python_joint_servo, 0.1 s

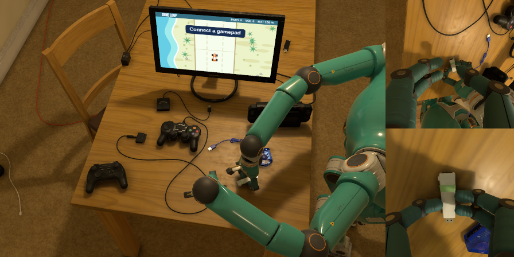R joints 141 -8 -100 43 120 -77 120, 437 263 759, 0 0 -100, 70 -71 0, 15, tips 0 -18 129, 12 14 130, -12 14 130. L joints 81 102 -35 85 -55 93 -48, 500 407 917, 5 -45 -89, 46 -79 42, 20, tips 0 20 145, 12 -18 147, -12 -18 147. Torso joints 306. Base. Camera 293 927 2097, 26 -50 -83, -92 -38 -6
right.servo_j([2.458, -0.139, -1.753, 0.742, 2.089, -1.336, 2.096])
right.gripper.move(0.015)
right.move_thumb(0.000, -0.018, 0.129)
right.move_index(0.012, 0.014, 0.130)
right.move_middle(-0.012, 0.014, 0.130)
left.servo_j([1.412, 1.777, -0.615, 1.491, -0.951, 1.626, -0.833])
left.gripper.move(0.020)
left.move_thumb(0.000, 0.020, 0.145)
left.move_index(0.012, -0.018, 0.147)
left.move_middle(-0.012, -0.018, 0.147)
torso.move(0.306)
base.move(0.000, 0.000, 0.000)

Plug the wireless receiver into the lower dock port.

right.servo_j([2.478, -0.127, -1.732, 0.749, 2.089, -1.358, 2.100])
right.gripper.move(0.001)
right.move_thumb(0.000, -0.016, 0.128)
right.move_index(0.012, 0.012, 0.129)
right.move_middle(-0.012, 0.011, 0.129)
left.servo_j([1.414, 1.778, -0.614, 1.491, -0.951, 1.628, -0.832])
left.move_thumb(0.000, 0.020, 0.146)
left.move_index(0.012, -0.018, 0.146)
left.move_middle(-0.012, -0.018, 0.146)
